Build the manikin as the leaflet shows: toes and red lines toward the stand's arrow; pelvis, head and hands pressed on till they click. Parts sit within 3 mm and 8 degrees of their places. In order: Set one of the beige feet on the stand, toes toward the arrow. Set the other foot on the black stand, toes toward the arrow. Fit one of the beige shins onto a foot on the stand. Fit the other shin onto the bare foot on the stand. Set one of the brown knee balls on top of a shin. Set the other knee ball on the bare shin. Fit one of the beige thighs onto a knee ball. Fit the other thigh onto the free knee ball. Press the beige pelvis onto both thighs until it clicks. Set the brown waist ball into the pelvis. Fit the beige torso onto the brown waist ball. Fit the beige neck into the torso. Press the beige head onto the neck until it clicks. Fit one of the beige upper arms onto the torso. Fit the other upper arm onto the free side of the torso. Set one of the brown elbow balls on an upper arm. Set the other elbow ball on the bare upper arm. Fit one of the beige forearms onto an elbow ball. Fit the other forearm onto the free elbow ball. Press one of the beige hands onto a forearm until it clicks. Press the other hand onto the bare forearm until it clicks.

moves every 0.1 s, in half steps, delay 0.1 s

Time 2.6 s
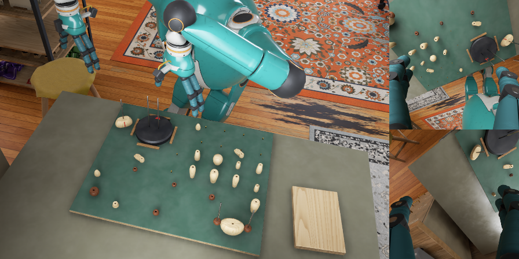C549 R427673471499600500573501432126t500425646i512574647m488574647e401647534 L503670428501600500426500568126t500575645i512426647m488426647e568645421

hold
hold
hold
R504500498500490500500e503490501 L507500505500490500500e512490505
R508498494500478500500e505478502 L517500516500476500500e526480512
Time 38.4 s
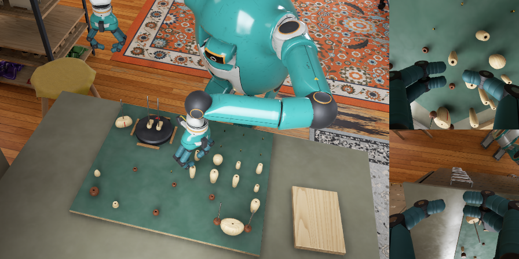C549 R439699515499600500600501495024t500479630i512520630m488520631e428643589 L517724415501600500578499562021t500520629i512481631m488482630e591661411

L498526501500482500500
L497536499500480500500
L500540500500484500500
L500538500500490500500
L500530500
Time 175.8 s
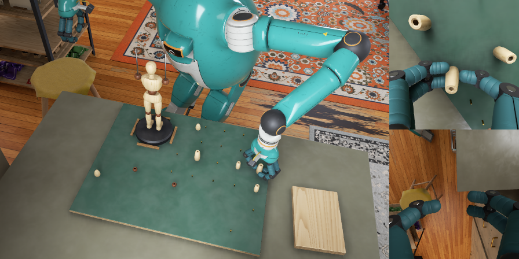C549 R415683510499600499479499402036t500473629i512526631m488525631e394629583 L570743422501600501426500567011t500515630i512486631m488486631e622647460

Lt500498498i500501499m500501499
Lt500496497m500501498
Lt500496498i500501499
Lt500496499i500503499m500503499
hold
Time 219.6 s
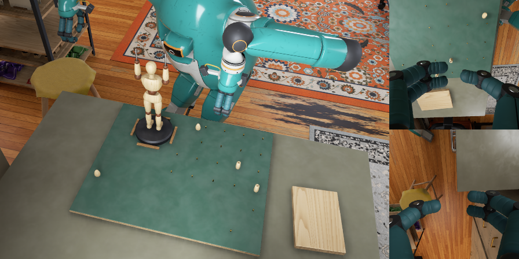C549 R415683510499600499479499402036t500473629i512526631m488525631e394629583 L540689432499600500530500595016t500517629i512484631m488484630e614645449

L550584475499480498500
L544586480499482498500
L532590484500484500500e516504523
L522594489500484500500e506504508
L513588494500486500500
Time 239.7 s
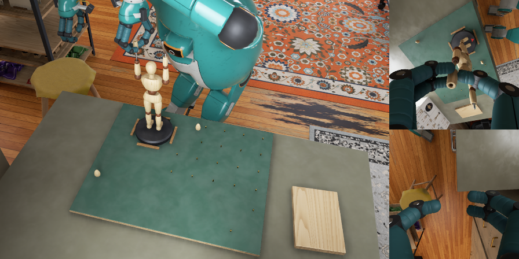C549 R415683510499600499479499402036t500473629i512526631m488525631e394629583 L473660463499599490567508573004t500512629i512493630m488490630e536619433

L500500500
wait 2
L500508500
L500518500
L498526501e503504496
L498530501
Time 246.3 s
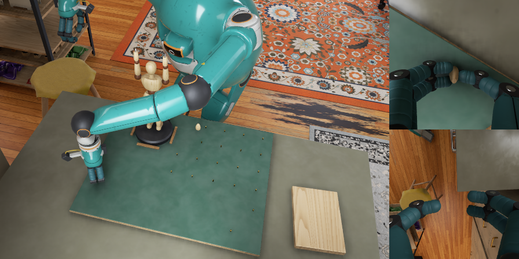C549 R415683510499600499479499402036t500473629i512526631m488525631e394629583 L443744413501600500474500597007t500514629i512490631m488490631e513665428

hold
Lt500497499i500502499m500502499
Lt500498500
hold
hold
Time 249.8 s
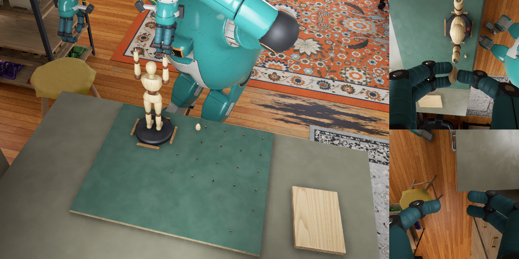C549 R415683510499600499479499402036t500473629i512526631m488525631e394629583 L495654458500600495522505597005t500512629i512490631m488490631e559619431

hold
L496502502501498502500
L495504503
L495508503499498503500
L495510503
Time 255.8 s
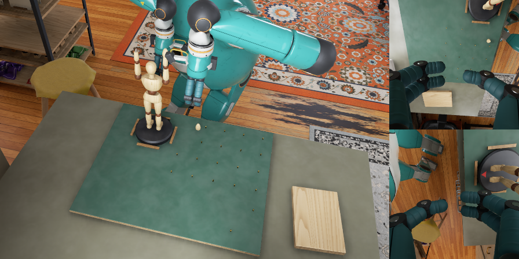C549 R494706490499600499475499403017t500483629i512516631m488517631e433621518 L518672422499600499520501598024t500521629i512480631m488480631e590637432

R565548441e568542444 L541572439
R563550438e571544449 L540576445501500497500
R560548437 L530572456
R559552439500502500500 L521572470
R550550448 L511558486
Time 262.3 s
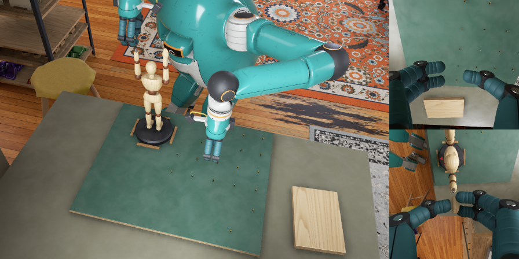C549 R470653463498600496478496403005t500488629i512510630m488511631e432611527 L530700407501600500521500598024t500521629i512480631m488480631e598642435

hold
R502500499
hold
R504502500
R504504500498500501500
R506508499
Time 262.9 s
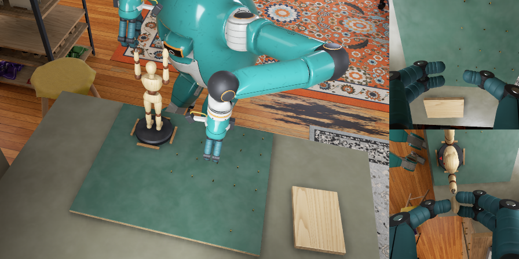C549 R470654463497600495478495403005t500488629i512510630m488511631e432611527 L530700407501600500521500598024t500521629i512480631m488480631e598642435

R506508499
R504510500
R502508499498500501500t500503500m500495497
R502508499
R500508500
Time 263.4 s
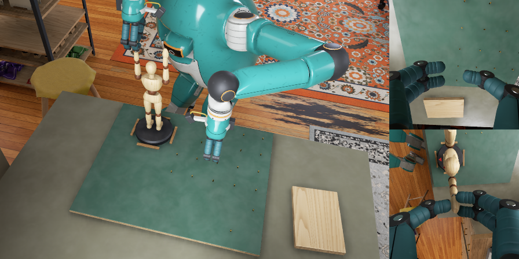C549 R472656463497600494478493403006t500488629i512510630m488511631e432612527 L530700407501600500521500598024t500521629i512480631m488480631e598642435

R500508500
R500508500
R500508500
R500510500
R500508500
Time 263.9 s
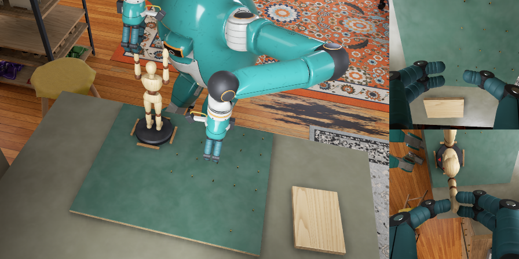C549 R472658463497600494478493403006t500488630i512510630m488511631e431612527 L530700407501600500521500598024t500521629i512480631m488480631e598642435

R500504500
hold
hold
R500504500t500506496i500494497m500493495
R500510500t500511493i500490495m500489493
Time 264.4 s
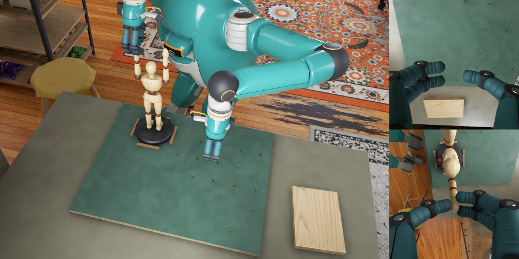C549 R472659463497600494478493403005t500488629i512510630m488511631e430613527 L530700407501600500521500598024t500521629i512480631m488480631e598642435

R500514500t500513492i500488494m500487492
R502516499m500487492
R502516499
R504518498
hold
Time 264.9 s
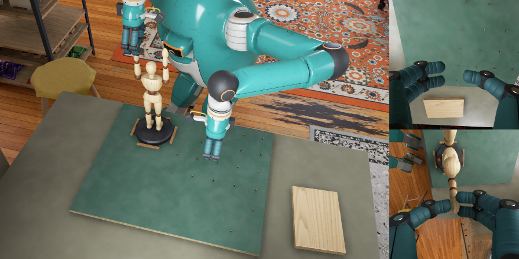C549 R471660463497600493478492403005t500488629i512510630m488511630e430613527 L530700407501600500521500598024t500521629i512480631m488480631e598642435

R504518498
Rt500513491i500488493m500488493
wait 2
R502502499
R504504498
R504506498
hold
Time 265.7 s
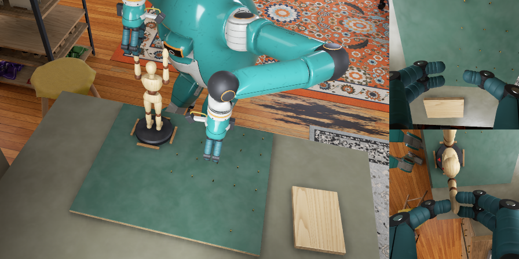C549 R472660463497600494478493403005t500488628i512510630m488511630e430613526 L530700407501600500521500598024t500521629i512480631m488480631e598642435

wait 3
R502502499
R502498499
R502496499
R500496500
R500496500
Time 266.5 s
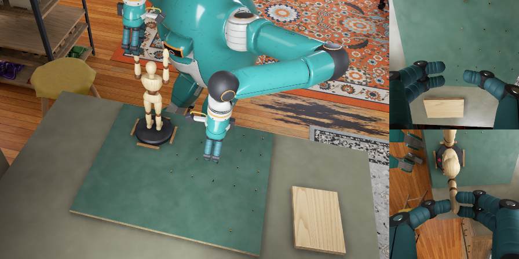C549 R472659463497600494478493403005t500488628i512510630m488511630e430613526 L530700407501600500521500598024t500521629i512480631m488480631e598642435

hold
hold
R500500500t500511493i500490494m500490494
R498500501t500504498i500496498m500496498
R498498501t500499500i500501500m500501500
Rt500498500i500502500m500502500
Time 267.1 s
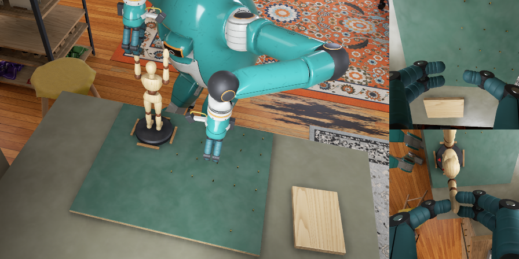C549 R472659463497600494478493403005t500488629i512510631m488511630e430613526 L530700407501600500521500598024t500521629i512480631m488480631e598642435

R500496500t500496500i500504500m500504500
R500492500t500495500i500505500m500505500
R500484500t500489501i500511500m500511500
R500474500500498500500t500483501i500518500m500518500
R503460501500496500500t500482507i500521508m500520508
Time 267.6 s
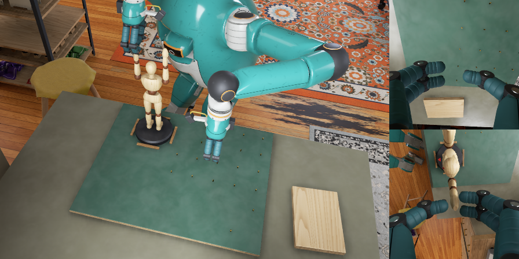C549 R472656463497600494478493403023t500479629i512519631m488519631e431612526 L530700407501600500521500598024t500521629i512480631m488480631e598642435

R510446502502494499500t500486508i500515507m500514507
R532444506503484501500t500492506i500509506m500509506
R556450510503474501500
R573460513504470500500m500502501e556482488
R580472514504468500500e561484488
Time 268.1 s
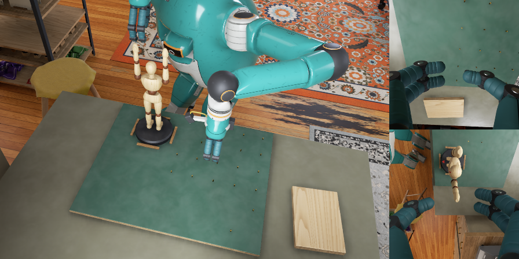C549 R481643464498600495494495400059t500462637i512538639m488538639e442607524 L530700407501600500521500598024t500521629i512480631m488480631e598642435

R583484515504468500500
R583490515504468498500t500499500
R576496514502472499500
R563502511502476499500
R545506509502482499500
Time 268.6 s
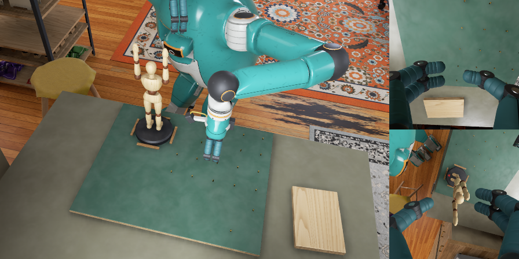C549 R503639468499600498522499403060t500461638i512538639m488538639e457607520 L530700407501600500521500598024t500521629i512480631m488480631e598642435

R527510505502488499500
R512508501501494497500
hold
R500500500500500500500
hold
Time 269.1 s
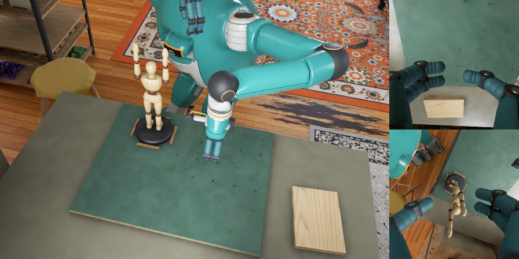C549 R508641469500600499530499405060t500461638i512538639m488538639e458608519 L530700407501600500521500598024t500521629i512480631m488480631e598642435

hold
hold
hold
hold
hold
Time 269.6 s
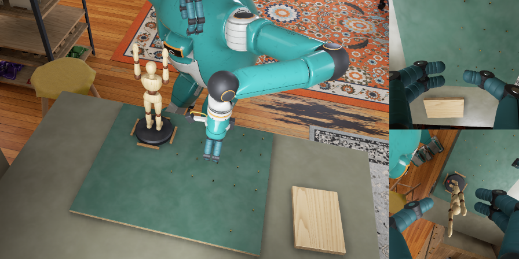C549 R508641469500600499530499405060t500461638i512538639m488538639e459607519 L530700407501600500521500598024t500521629i512480631m488480631e598642435

hold
hold
hold
hold
hold
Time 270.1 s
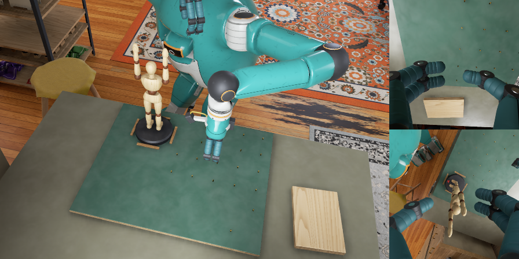C549 R508641469500600499530499405060t500461638i512538639m488538639e459607519 L530700407501600500521500598024t500521629i512480631m488480631e598642435

done
